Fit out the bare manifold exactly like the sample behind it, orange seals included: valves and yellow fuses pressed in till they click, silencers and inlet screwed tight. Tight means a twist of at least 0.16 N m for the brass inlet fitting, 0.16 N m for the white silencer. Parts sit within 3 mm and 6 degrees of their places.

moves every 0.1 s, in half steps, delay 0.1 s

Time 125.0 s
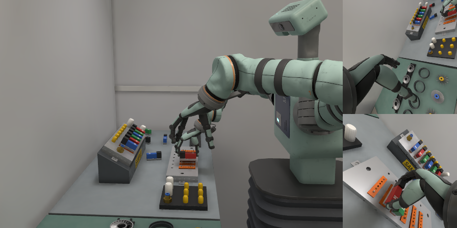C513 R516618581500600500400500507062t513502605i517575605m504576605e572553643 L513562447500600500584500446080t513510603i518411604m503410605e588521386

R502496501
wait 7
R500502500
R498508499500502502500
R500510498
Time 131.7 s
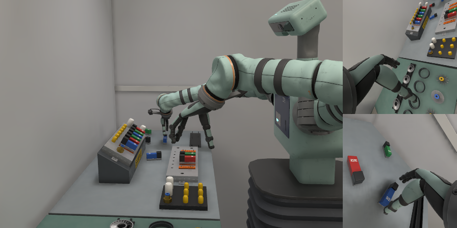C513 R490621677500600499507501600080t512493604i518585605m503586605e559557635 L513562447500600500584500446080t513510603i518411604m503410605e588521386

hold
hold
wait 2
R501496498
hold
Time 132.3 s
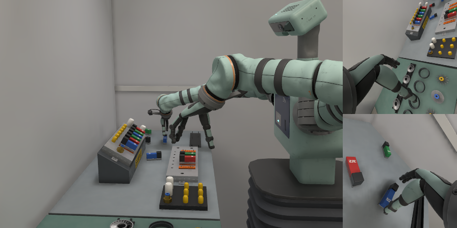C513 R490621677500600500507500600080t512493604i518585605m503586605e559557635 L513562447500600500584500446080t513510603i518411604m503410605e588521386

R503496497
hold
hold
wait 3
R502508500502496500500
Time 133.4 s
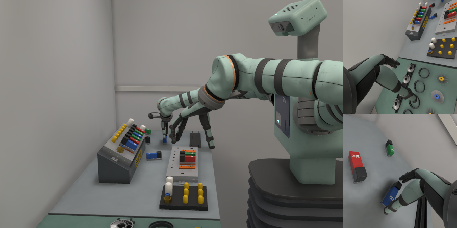C513 R490627677500600501503499600078t512494605i518584605m503585605e559560634 L513562447500600500584500446080t513510603i518411604m503410605e588521386

R502518500m500495500
R504506499t500504500i500496500m500495500
Rt500504500i500496500m500495500
Rt500505500i500496500m500495500
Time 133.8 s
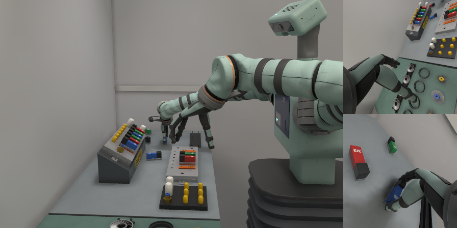C513 R490630677500600501503499600068t513499605i517579605m503579605e558562633 L513562447500600500584500446080t513510603i518411604m503410605e588521386

Rt500499500i500499500m500495500
Rt501516501i500491501
Rt502533497i500480500m500490499
Rt503547490i499471497m500486498
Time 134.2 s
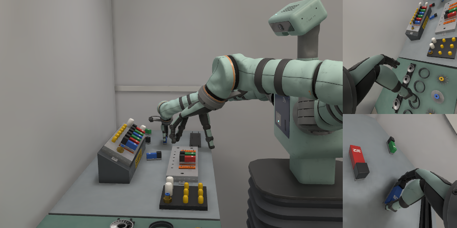C513 R490630677500600501503499600063t513501605i518577606m503577605e558562633 L513562447500600500584500446080t513510603i518411604m503410605e588521386

Rm500485498
Ri499470496m500484498
hold
hold
R502486500
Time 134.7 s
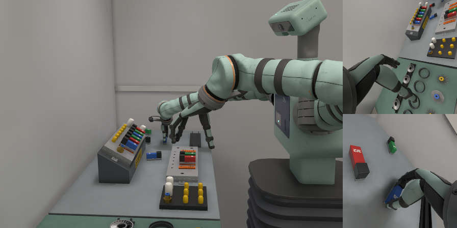C513 R490630677500600501503499600062t513503605i517577606m503577605e558562633 L513562447500600500584500446080t513510603i518411604m503410605e588521386

R503472495500498500500
R508464482500488500500
R514462464500478500500
R520462448500470500500
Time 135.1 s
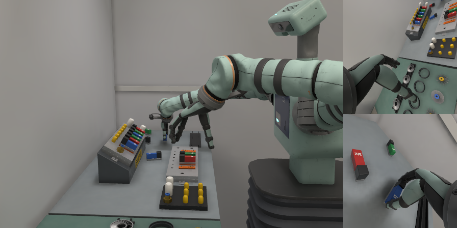C513 R490626675500600501499499600062t513503605i517577606m503577605e561559636 L513562447500600500584500446080t513510603i518411604m503410605e588521386

R524464439498466500500
R527470434498464499500e549458525
R527476434500462498500
R525482434498462499500
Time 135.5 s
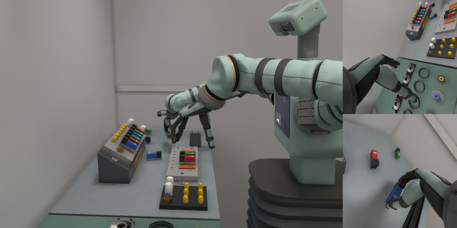C513 R496618661500600501471499596062t513503605i517577606m503577605e575548644 L513562447500600500584500446080t513510603i518411604m503410605e588521386

R525488434498462499500
R525492432498462500500t501544490i500470496m501484498
R525494432498462500500
R525496432498462499500
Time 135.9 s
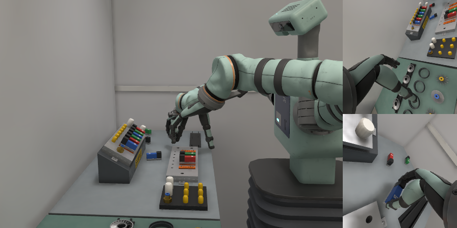C513 R500616649499600501448499586062t513503605i517577606m503577605e580545647 L513562447500600500584500446080t513510603i518411604m503410605e588521386

R525498432498462499500
R525498434498462499500
R525498432500462498500
R525498432500462500500
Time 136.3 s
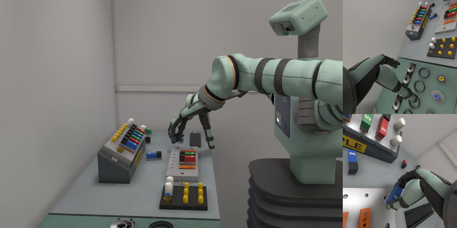C513 R506616634500600501426499567062t511503605i518576606m504577605e585542648 L513562447500600500584500446080t513510603i518411604m503410605e588521386

R525498434498462500500
R525496434498462500500
R525498432500462500500t505544490
R525500432500462498500
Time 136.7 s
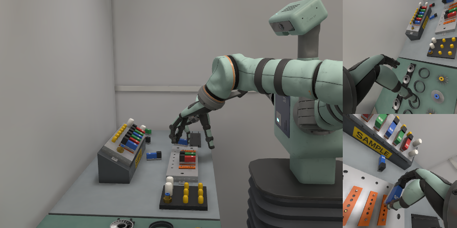C513 R511616620499600501410499544062t511503605i518576606m504577605e588541648 L513562447500600500584500446080t513510603i518411604m503410605e588521386

R524500437498462499500
R521502443498466500500
R519504452498472500500
R514506466498480499500e491502496
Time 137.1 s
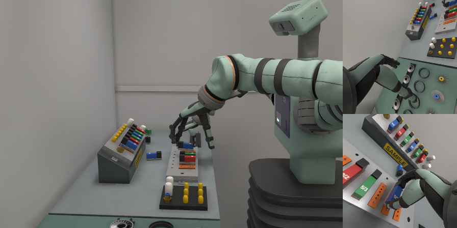C513 R516617605499600500401499515062t512503605i518576606m504577605e588542648 L513562447500600500584500446080t513510603i518411604m503410605e588521386

R509506479500488498500
R504502491
hold
hold
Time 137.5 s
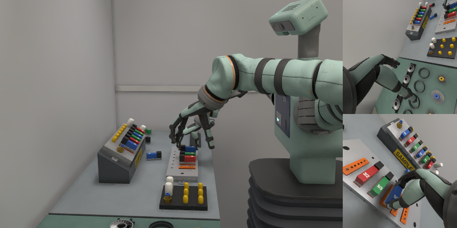C513 R518618601500600500400500507062t512503605i518577606m504577605e587542648 L513562447500600500584500446080t513510603i518411604m503410605e588521386

hold
hold
hold
hold
R502496501
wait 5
Rt505544490
hold
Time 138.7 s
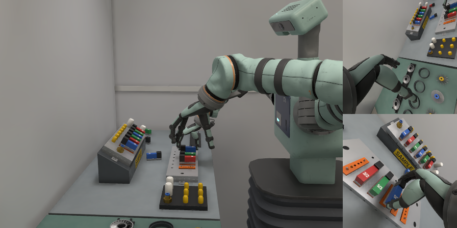C513 R518618601500600500400500507062t512503605i518577606m504577605e587542648 L513562447500600500584500446080t513510603i518411604m503410605e588521386

hold
hold
hold
hold
R501504498502498501500
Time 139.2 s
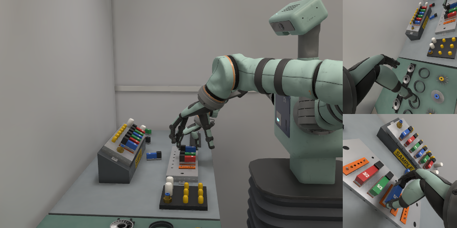C513 R518618601500600500400500507062t514503605i518577606m504577605e587542648 L513562447500600500584500446080t513510603i518411604m503410605e588521386

R500508498
R500508498
R501508498
hold
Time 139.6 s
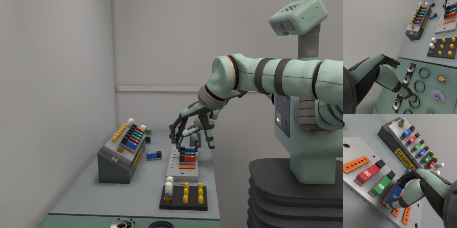C513 R517621601500600501400500506062t514503605i518576606m504577605e586544648 L513562447500600500584500446080t513510603i518411604m503410605e588521386

hold
R502496500
hold
R502498500
R502502500
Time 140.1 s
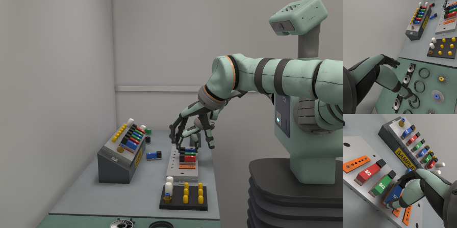C513 R517621601500600501400500506062t514503605i518576606m504577605e586544648 L513562447500600500584500446080t513510603i518411604m503410605e588521386

R502508500
R502510500t502544490
R502514500
R502518500
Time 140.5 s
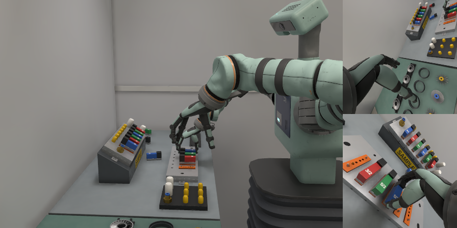C513 R517622600499600501400499506062t513502605i517576606m504577605e586545648 L513562447500600500584500446080t513510603i518411604m503410605e588521386

R502520501
hold
hold
R502510501
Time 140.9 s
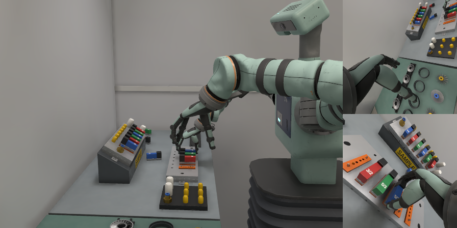C513 R517622600499600501400499507062t512502605i517576606m503577605e586546648 L514562447500600500584500446080t513510603i518411604m503410605e588521386

R502502501
R502496501
R502490500
hold
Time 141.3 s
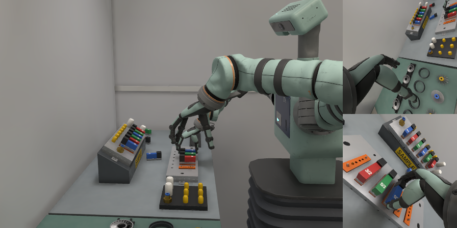C513 R517622601500600501400500507062t512502605i517576606m504577605e586545648 L513562447500600500584500446080t513510603i518411604m503410605e588521386

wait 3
Rt502535495i500478499m500488499
Rt500512500i500493500m500496500
Rt500499500i500501500m500501500
Rt500499500i500501500m500501500
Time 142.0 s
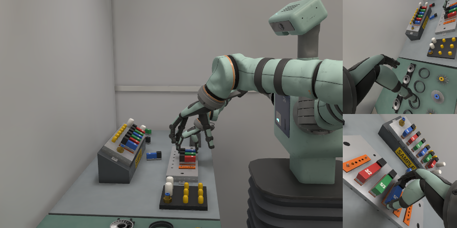C513 R517622601500600501400500507064t512501605i518577606m504578606e586545648 L513562447500600500584500446080t513510603i518411604m503410605e588521386

Rt500499500i500501500m500502500
Rt500499500i500502500m500502500
Rt500495500i500506500m500506500
R502494501t500494500i500507500m500506500
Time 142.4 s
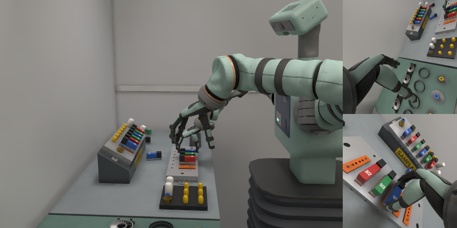C513 R517621600500600501400500506068t512499605i518580606m504580606e586545648 L513562447500600500584500446080t513510603i518411604m503410605e588521386

R500484502i500504500
R496476507i500501500
R480476529500506500500
R462480556500512500500
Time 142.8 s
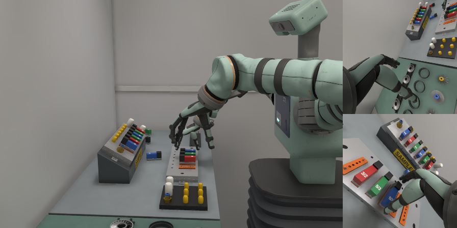C513 R515617603500600501400500508080t512493604i518585605m504585606e587542648 L513562447500600500584500446080t513510603i518411604m503410605e588521386

R448488576500514500500
R440492584500516500500
R440496584500516500500
R443496579500514502500
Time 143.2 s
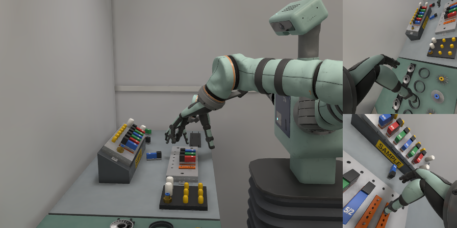C513 R504616619501600501402501518080t512493604i518585605m504585606e586541648 L513562447500600500584500446080t513510603i518411604m503410605e588521386

R454496566500512502500
R465496552502510501500
R477498534502508501500
R487498522
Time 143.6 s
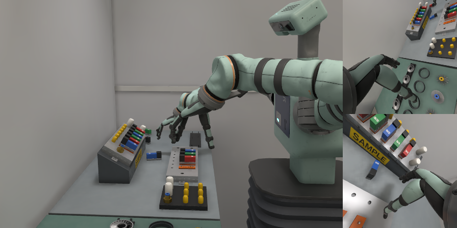C513 R494616632501600501404500526080t512493604i518585605m504585606e582543647 L513562447500600500584500446080t513510603i518411604m503410605e588521386

R494496510
hold
hold
hold
hold
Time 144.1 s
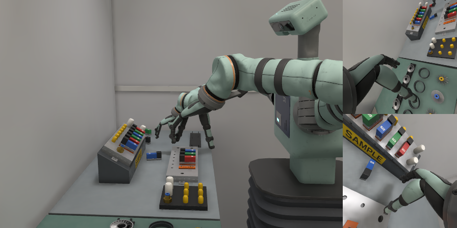C513 R493616634500600501404500527080t512493604i518585605m504585606e581544647 L513562447500600500584500446080t513510603i518411604m503410605e588521386

R501498498 B500499500
R501498496 B500498500
R503498493 B501497500
R502496491 B501496500
R502498491 B500495500
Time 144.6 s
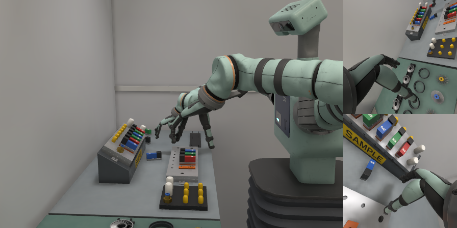C513 R493616634500600501404500527080t512493604i518585605m504585606e581544647 L513562448500600500584500446080t513510603i518411604m503410605e588521386

R504498489 B500494500
R505496486 B501493500
R503496485 B501492500
R502498483 B501491500
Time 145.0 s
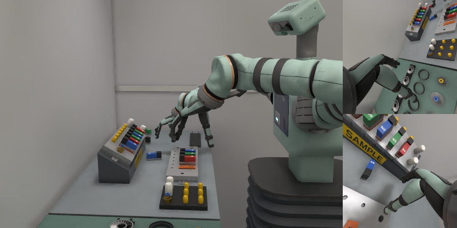C513 R493616634500600501404500528080t512493604i518585605m504585606e580544651 L513562451500600500584500446080t513510603i518411604m503410605e588521390

R502498481 B501490500
R503498479e489496496 B502489500
R503498477 B502488500
R503498477 B501488500
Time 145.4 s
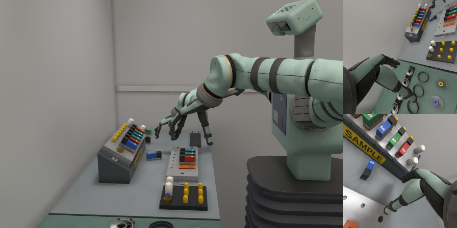C513 R493616634500600501404500527080t512493604i518585605m504585606e579544654 L513562455500600500584500446080t513510603i518411604m503410605e587521393

R503496477 B501487501
R504496472 B502486501
R504496472 B502486500
R504498472 B501486500
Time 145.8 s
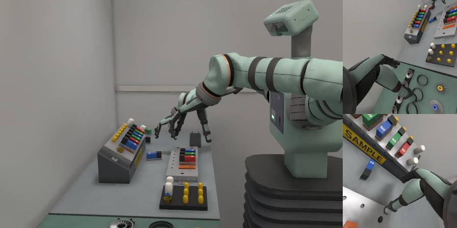C513 R492616634500600501404500527080t512493604i518585605m504585606e577545659 L513562460500600500584500446080t513510603i518411604m503410605e587521399

R503498470 B502485500
R503496468 B502484500
R503498468 B502484500
R505498470 B502484500
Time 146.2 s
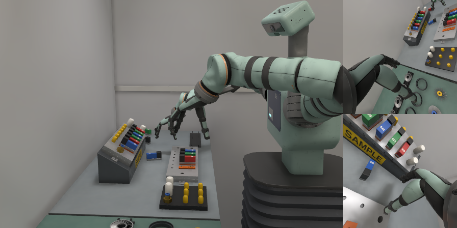C513 R492616634500600501404500527080t512493604i518585605m504585606e574546665 L512562467500600500584500446080t513510603i518411604m503410605e587521406

R505498468 B502483500
R502498467 B502483500
R503496468 B502483500
R505496468 B502483501
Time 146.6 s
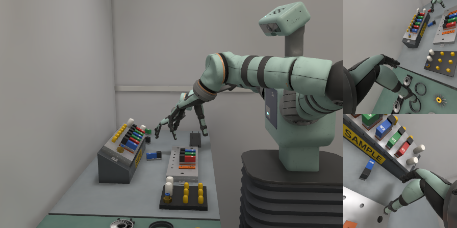C513 R492616635500600501404500527080t512493604i518585605m504585606e571548671 L512562474500600500584500446080t513510603i518411604m503410605e587521413

R505498468 B502483501
R502498467 B502483500
R502498467 B502484500
R505496468 B502484500
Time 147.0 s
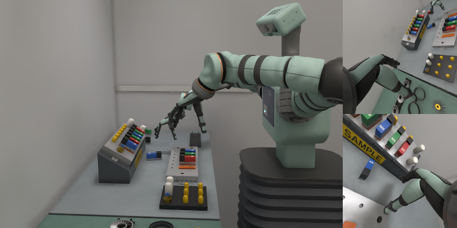C513 R492616635500600501404500527080t512493604i518585605m504585606e566550678 L512562483500600500584500446080t513510603i518411604m503410605e586521422

R505496468 B502484500
R503498470 B501484500
R503498470 B501485500
R506496472 B502485500
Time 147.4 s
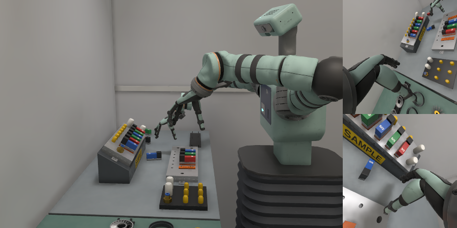C513 R492616635500600501404500527080t512493604i518585605m504585606e563552682 L511562489500600500584500446080t513510603i518411604m503410605e586521428

R504496472 B502486500
R502498475 B502486501
R502498475 B502487501
R503498477 B501488500
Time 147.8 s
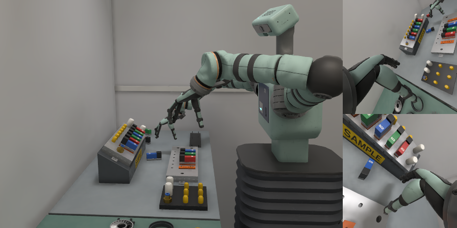C513 R492616635500600501404500527080t512493604i518585605m504585606e559553686 L511562495500600500584500446080t513510603i518411604m503410605e586521434

R505496476 B501488500
R505496478 B501489500
R504498481 B501490500
R502498481 B501491500
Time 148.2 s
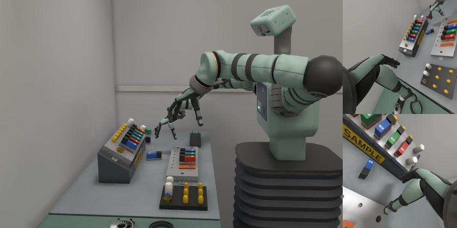C513 R492616635500600501404500527080t512493604i518585605m504585606e556555689 L511562500500600500584500446080t513510603i518411604m503410605e586521439

R501496485 B501492500
R501496487 B501493500
R503496487 B501494500
R504498489 B501495500
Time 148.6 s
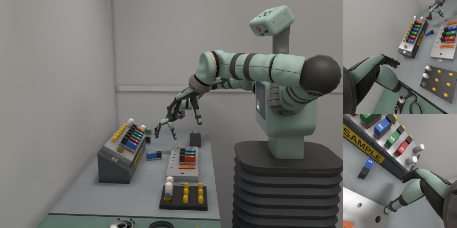C513 R492616635500600501404500527080t512493604i518585605m504585606e553556691 L510562504500600500584500446080t513510603i518411604m503410605e586521444

R504498491 B500495500
R503496493 B500496500
R503496497
hold
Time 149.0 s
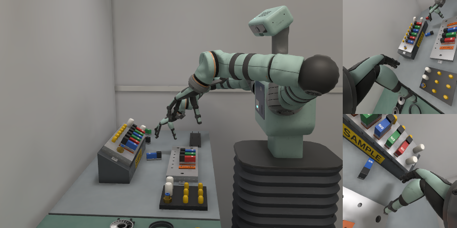C513 R492616636500600501404500527080t512493604i518585605m504585606e552556692 L511562506500600500584500446080t513510603i518411604m503410605e586521445

R501498498
hold
hold
hold
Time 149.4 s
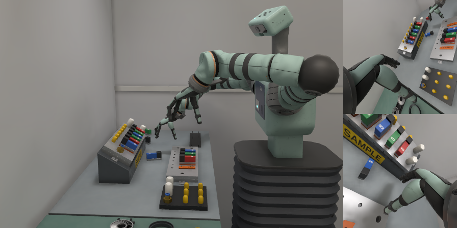C513 R492616635500600501404500527080t512493604i518585605m504585606e552556692 L510562506500600500584500446080t513510603i518411604m503410605e586521445

hold
R496498511500502500500
R487498522500504500500
R474496537500508500500
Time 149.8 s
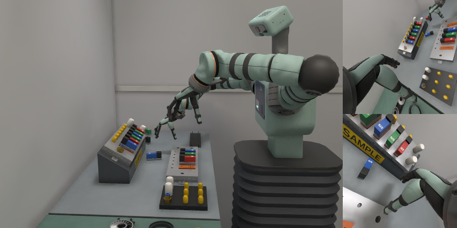C513 R491616637500600501404500528080t512493604i518585605m504585606e553556692 L511562506500600500584500446080t513510603i518411604m503410605e586521445

R463496552500510500500
R453498569498512500500
R445498579499516502500
R443498581500516502500
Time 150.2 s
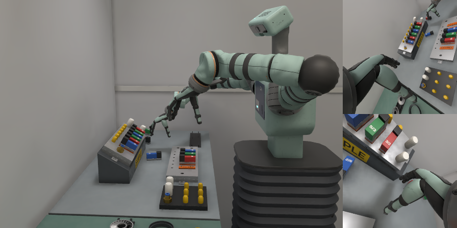C513 R484616647501600501406501534080t512493604i518585605m504585606e554555694 L510562506500600500584500446080t513510603i518411604m503410605e586521445

R443500581500516502500
R448504574500514502500
R454510564500512502500
R463512552500510502500
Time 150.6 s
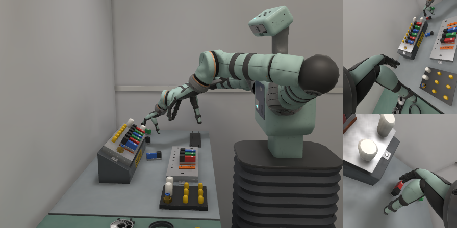C513 R470618666501600500411501546080t512493604i518585605m504585606e553557692 L510562506500600500584500446080t513510603i518411604m503410605e586521445

R472514539500508502500
R482512527500506502500
R491508514500504502500
R497504507
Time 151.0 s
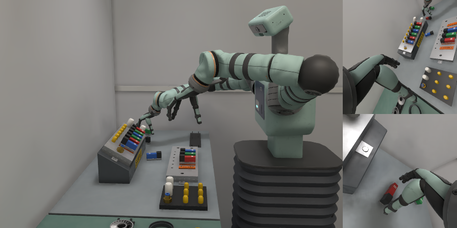C513 R464621674501600500414501551080t512493604i518585605m504585606e551559690 L510562506500600500584500446080t513510603i518411604m503410605e586521445

hold
hold
hold
hold
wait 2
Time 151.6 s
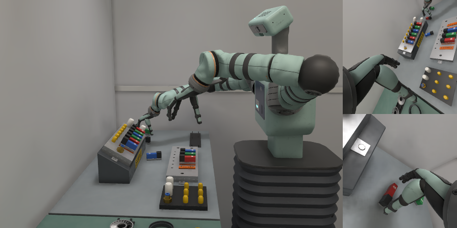C513 R463622674500600500414500551080t512493604i518585605m504585606e551559690 L511562506500600500584500446080t513510603i518411604m503410605e586521445

R501506498
R500516498500502502500
R500524498
R501528498t501503500m500498500
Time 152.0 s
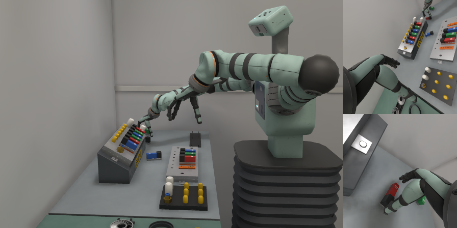C513 R463625674499600500415500552080t512493604i518585605m504585606e550561689 L511562506500600500584500446080t513510603i518411604m503410605e586521445

R502522501t501505500i500497500m500496500
R502516501t500505500m500496500e492502494
R502508500502500500500t500504500i500497500m500496500e492500494
Rt500505500i500497500m500496500
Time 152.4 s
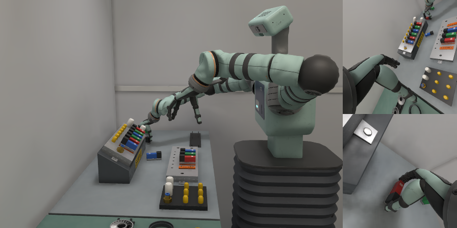C513 R463630674499600500415499552071t513498605i518582606m504582606e550563689 L510562506500600500584500446080t513510603i518411604m503410605e586521445

Ri500496500m500495500
Rt500505500
Rt500501500i500502500m500501500
Rt500517500i500492501m500496500
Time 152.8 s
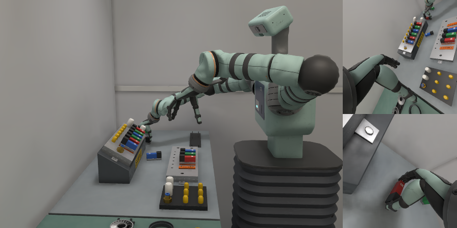C513 R463630674500600501415499552066t513501604i518579606m504579606e549563688 L510562506500600500584500446080t513510603i518411604m503410605e586521445

Rt501534496i499480500m500489499
Rt503545490i499470498m500483498
Rm500483498
Rt503543489i500470497m500482498
hold
R502486500
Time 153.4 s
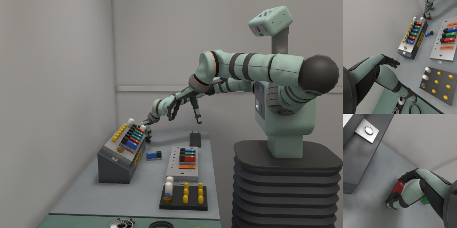C513 R463630674500600501415499552062t513505605i518578606m503579605e549563688 L511562506500600500584500446080t513510603i518411604m503410605e586521445

R505476497
R517474486500494500500
R532478472498486500500
R551478455498478500500
